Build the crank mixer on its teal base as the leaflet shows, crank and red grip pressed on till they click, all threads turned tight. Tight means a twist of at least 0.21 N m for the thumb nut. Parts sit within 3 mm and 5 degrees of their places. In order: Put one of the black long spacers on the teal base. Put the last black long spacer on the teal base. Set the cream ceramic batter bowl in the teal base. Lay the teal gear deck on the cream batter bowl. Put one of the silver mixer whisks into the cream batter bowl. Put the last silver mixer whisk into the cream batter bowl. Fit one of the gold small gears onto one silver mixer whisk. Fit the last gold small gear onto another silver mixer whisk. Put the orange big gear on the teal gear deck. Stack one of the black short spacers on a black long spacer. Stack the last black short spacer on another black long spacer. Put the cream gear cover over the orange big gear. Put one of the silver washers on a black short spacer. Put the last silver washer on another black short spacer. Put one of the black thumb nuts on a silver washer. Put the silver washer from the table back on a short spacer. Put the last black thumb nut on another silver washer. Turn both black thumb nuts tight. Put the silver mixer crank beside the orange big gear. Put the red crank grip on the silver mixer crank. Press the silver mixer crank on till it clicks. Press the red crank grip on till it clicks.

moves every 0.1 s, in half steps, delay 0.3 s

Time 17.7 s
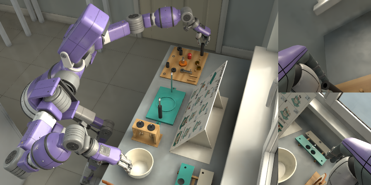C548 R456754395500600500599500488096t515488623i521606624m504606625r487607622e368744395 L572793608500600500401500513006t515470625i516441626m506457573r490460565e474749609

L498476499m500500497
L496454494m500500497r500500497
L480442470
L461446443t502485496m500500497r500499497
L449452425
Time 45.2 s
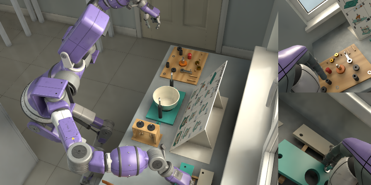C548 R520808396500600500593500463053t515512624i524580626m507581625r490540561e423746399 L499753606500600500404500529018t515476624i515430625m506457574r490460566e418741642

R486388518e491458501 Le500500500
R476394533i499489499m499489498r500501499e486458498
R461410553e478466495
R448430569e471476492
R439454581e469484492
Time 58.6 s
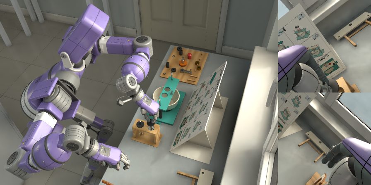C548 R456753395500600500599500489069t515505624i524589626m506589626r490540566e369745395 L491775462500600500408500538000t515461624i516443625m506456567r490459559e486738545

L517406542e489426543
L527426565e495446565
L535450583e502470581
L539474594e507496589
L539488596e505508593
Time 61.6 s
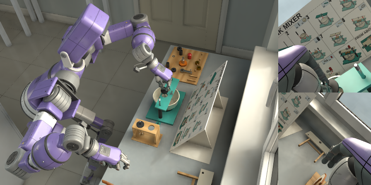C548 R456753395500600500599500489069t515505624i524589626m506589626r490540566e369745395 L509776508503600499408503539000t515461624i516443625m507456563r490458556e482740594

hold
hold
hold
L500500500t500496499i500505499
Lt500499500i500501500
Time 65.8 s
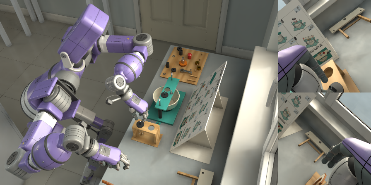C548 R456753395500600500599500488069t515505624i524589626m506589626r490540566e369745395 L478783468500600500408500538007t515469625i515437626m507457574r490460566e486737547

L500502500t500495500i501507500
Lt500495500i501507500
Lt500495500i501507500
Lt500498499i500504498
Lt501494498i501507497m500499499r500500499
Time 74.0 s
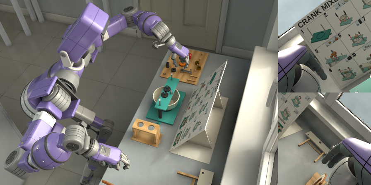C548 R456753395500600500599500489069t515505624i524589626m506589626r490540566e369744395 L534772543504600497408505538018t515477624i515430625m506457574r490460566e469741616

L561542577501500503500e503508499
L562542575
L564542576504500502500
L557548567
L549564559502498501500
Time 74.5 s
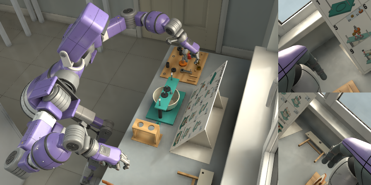C548 R456753395500600500599500489069t515505624i524589626m506589626r490540566e369745395 L550783563501600498408502539018t515477624i515430625m506457574r490460566e467745618

L535570542
L516558519
L504538506
L500520500
hold
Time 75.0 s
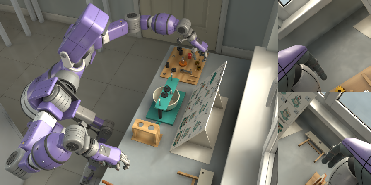C548 R456753395500600500599500489069t515505624i524589626m506589626r490540566e369745395 L563798580500600499408500538018t515477624i515430625m506457574r490460566e471751613

hold
hold
L496514490
L492530482
L494536482e501506498
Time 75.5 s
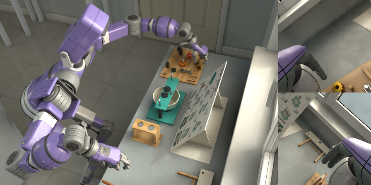C548 R456753395500600500599500489069t515505624i524589626m506589626r490540566e369745395 L564803581500600500408500538018t515477624i515430625m506457574r490460566e471753612

L497532490t500496500i500502500
L499518497t500494500i500504500
L498508499500502500500i500504500
Lt500495500i500504500
Lt500496500i500504500
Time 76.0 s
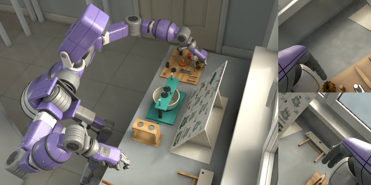C548 R456753395500600500599500489069t515505624i524589626m506589626r490540566e369745395 L563810578500600500408500538018t515476624i515430625m506457574r490460566e471755612

Lt500496500i500504500
Lt500499500i499501500
Lt501494498i501506498m500500499r500500499
Lt501489496i501511496m500500497r500500497
Lt501486495i502514495
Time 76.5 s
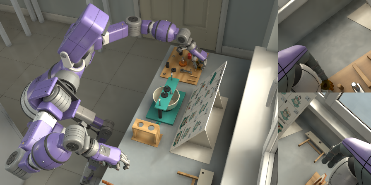C548 R456753395500600500599500489069t515505624i524589626m506589626r490540566e369745395 L563811577500600500408500539009t515470625i515435626m506457574r490460566e471755612

Li502513496m500500497r500500497
L500496500m500500497r500500497
L500474500m500500497
L500446500m500500497r500500497
L495416491
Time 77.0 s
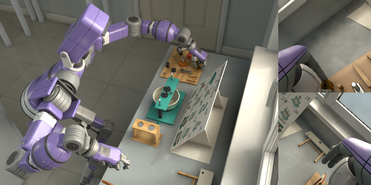C548 R456753395500600500599500489069t515505624i524589626m506589626r490540566e369745395 L563811577500600500408500539007t515469624i515437625m506456572r490460563e471755612

L486400481m500500497r500499497
L470400462
L458418444m500500497r500499498
L448436427e494468508
L440452419m500499498r500499499
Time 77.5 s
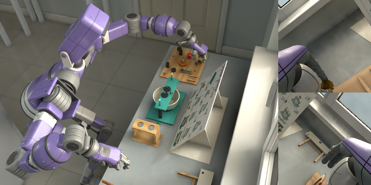C548 R456753395500600500599500489069t515505624i524589626m506589626r490540566e369745395 L561795575501600500408501539007t515468624i516436625m506456567r490459559e471750614

L434460413
L434462413
L436462413
L436462413
L437462411e520476472
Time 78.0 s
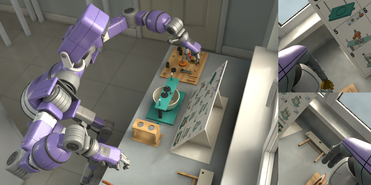C548 R456753395500600500599500489069t515505624i524589626m506589626r490540566e369745395 L548779557501600500408501539007t515468624i516436625m506455564r490458556e469743615

L435462411
L436462413
L436464413
L436466413
L436476413e526470437
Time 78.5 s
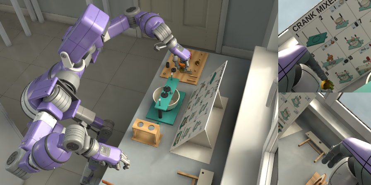C548 R456753395500600500599500489069t515505624i524589626m506589626r490540566e369745395 L531769534501600500408501539007t515468624i516436625m506455564r490458556e474738609

L446514426e523486449
L461556447
L479572472
L491560490
L498534499
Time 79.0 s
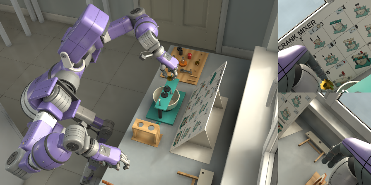C548 R456753395500600500599500489069t515505624i524589626m506589626r490540566e369745395 L515763512501600500408501539007t515468624i516436625m506455564r490458556e481732595

hold
hold
hold
L498500499
L494502500
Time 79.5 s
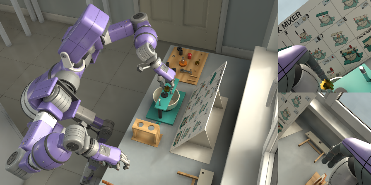C548 R456753395500600500599500489069t515505624i524589626m506589626r490540566e369745395 L512775508500600500408500539007t515468624i516436625m506455564r490458556e482738593

L489502500503498499500
L489502500
L488502497
L488502497501502498500
L492506499
L497510501
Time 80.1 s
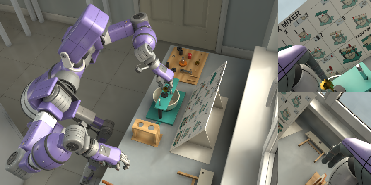C548 R456753395500600500599500489069t515505624i524589626m506589626r490540566e369745395 L510776508501600501407500538007t515468624i516436625m506455564r490458556e483738593

L500512500
L500512500
L498512499
L500512500
L500510500
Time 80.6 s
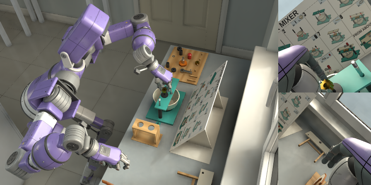C548 R456753395500600500599500489069t515505624i524589626m506589626r490540566e369745395 L509778508502600501408501539007t515468624i516436625m506455564r490458556e483739593

L500510500
L500512500
L500512500
L500512500
L500512500e499498502
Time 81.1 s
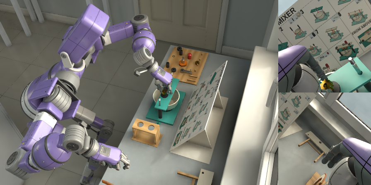C548 R456753395500600500599500489069t515505624i524589626m506589626r490540566e369745395 L509781508502600501408501539007t515468624i516436625m506455564r490458556e483740593

L500510500
L502504501
hold
hold
Lt500489497i501512497m500500499r500499499
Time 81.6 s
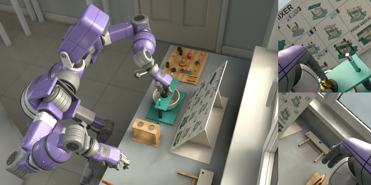C548 R456753395500600500599500489069t515505624i524589626m506589626r490540566e369745395 L509784508502600501408501539007t515468624i516436625m506455564r490458556e483741593

Lt500495499i501505499
Lt500501500i501500500m500500501r500501500
Li500499500m500500501r500501501
Lt500501500i500498500
Lt500501500i500498500
hold
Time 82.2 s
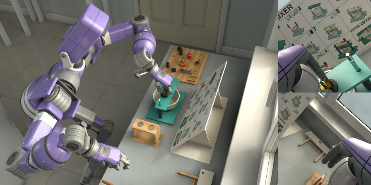C548 R456753395500600500599500489069t515505624i524589626m506589626r490540566e369745395 L509784508502600501408501539009t515469624i516436625m506455563r490457556e483741593

Lt500501500
Li500501500
L500482500t500505500i499497500m500501502r500501502
L500454500t500506500m500501506r500501505
L504422506i499496500m500500506r500501505
L509402515t500501500i500499500m500500503r500501506
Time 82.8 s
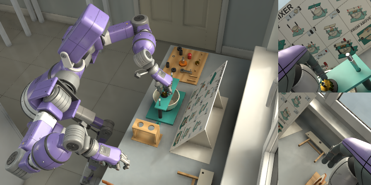C548 R456753395500600500599500489069t515505624i524589626m506589626r490540566e369745395 L509784508502600501408501539012t515471624i516433625m506455564r490458557e483741593

L525414540t500501500m500500502r500501505
L544442568m500500502e473478550
L558482586e470502563
L563508595m500500502e466514568
L562528592499500502500m500500502
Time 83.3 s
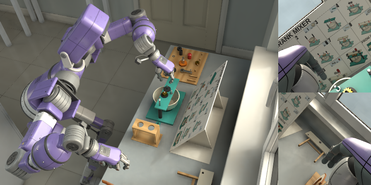C548 R456753395500600500599500489069t515505624i524589626m506589626r490540566e369745395 L512764514502600501408501539018t515476624i515429625m506456570r490460565e481733595

L562530592m500500502
L561532594m500500502
L561532594
L560532591
L561532594500498500500e476512527
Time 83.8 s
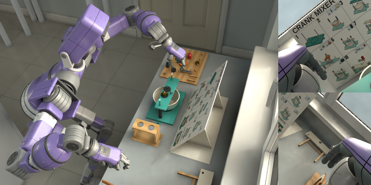C548 R456753395500600500599500489069t515505624i524589626m506589626r490540566e369745395 L528768538501600501408500539019t515477624i515430625m506456573r490460566e472737611

L561532594e481510520
L563532595e488510513
L560534591500500500500e498512504
L560530591e500512500
L561536590e507512492
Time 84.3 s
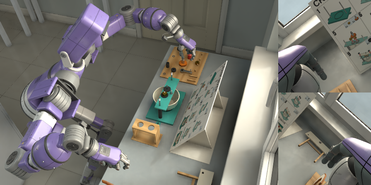C548 R456753395500600500599500489069t515505624i524589626m506589626r490540566e369745395 L544776563500600500408500538019t515477624i515430625m506457574r490460566e466742619

L559544589500500500500
L547562569
L533584550
L517586527
L506574511
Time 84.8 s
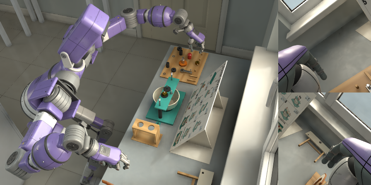C548 R456753395500600500599500489069t515505624i524589626m506589626r490540566e369745395 L560786587499600500408500538019t515477624i515430625m506457574r490460566e467745618

L502544501
hold
hold
hold
L496516490
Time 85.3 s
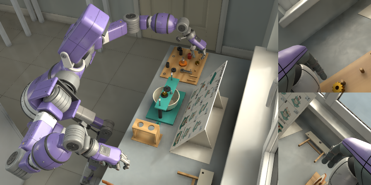C548 R456753395500600500599500489069t515505624i524589626m506589626r490540566e369745395 L563803592500600500408500538019t515477624i515430625m506457574r490460566e469753615

L492532482
L493538484
L497532492t501498500i500503500
L501518498t501496500i500505500
L500508500
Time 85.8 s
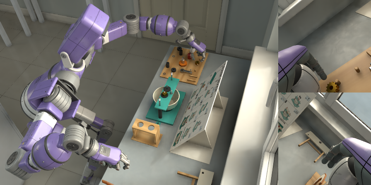C548 R456753395500600500599500489069t515505624i524589626m506589626r490540566e369745395 L562807589500600500408500538019t515477624i515430625m506457574r490460566e468754616

Lt500496500i500505500
Li500505500
Lt499497500i500505500
Lt500497500i501506500
Lt500498500i500503499
